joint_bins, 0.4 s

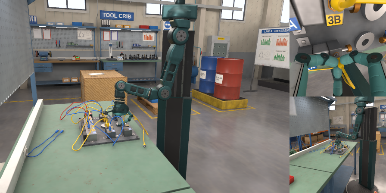R joints 70 7 100 16 -101 120, 167 -304 919, -40 7 -91, -91 7 41, 8, tips 0 -8 133, 12 7 136, -13 7 136. Torso joints 817. Base. Camera 1430 17 1414, -96 -15 -24, -16 99 2

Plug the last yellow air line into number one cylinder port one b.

129 130 123 129 128 129 0 128 129 127 128 128 128 128 128 128 128 128 128 128
